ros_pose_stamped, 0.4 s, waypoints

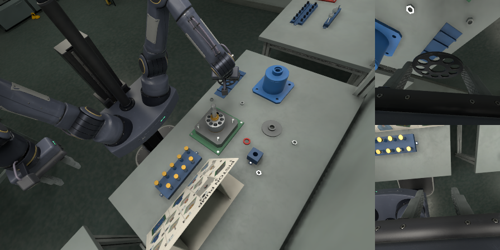R 302 -319 1202, 0 0 -100, 0 -100 0, 50. L 351 382 980, -26 46 -85, -87 -50 0, 91. Base. Camera 733 -143 1649, -46 28 -84, 74 65 -19
right_pose: {position: {x: 0.3019, y: -0.3194, z: 1.2025}, orientation: {x: -1.000, y: 0.000, z: 0.000, w: 0.000}}
right_gripper: {position: 0.0502}
left_pose: {position: {x: 0.3509, y: 0.3818, z: 0.9804}, orientation: {x: -0.832, y: 0.482, z: 0.238, w: 0.138}}
left_gripper: {position: 0.0910}
base: {forward: 0.0000, left: 0.0000, turn_left: 0.000}

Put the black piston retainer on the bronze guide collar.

right_pose: {position: {x: 0.3019, y: -0.3198, z: 1.2024}, orientation: {x: -1.000, y: 0.000, z: 0.000, w: 0.000}}
left_pose: {position: {x: 0.3926, y: 0.2564, z: 1.0467}, orientation: {x: -0.833, y: 0.481, z: 0.238, w: 0.137}}
left_gripper: {position: 0.0796}
base: {forward: 0.0000, left: -0.0001, turn_left: 0.000}
